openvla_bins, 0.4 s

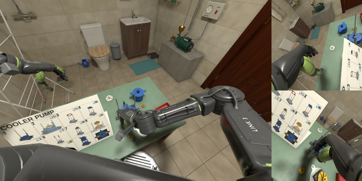R -64 184 532, -16 66 73, -57 -67 48, 6, tips 15 34 124, 24 56 126, 6 54 126, -10 43 56, -22 41 51. L -376 -35 451, 0 65 76, -43 69 -58, 60, tips 15 -9 125, 21 -85 126, 4 -84 125, -12 -85 122, -27 -87 109. Base. Head 11 50. Camera 663, 0 -64 -77

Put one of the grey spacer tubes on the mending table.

125 154 151 128 121 117 0 128 128 128 128 127 128 128 128 128 128 128 128 128 128 128 128 128 128 128 128 128 160 128 128 128 128 128 128 128 128 128 128 128 128 128 128 128 128 128 128 128 128
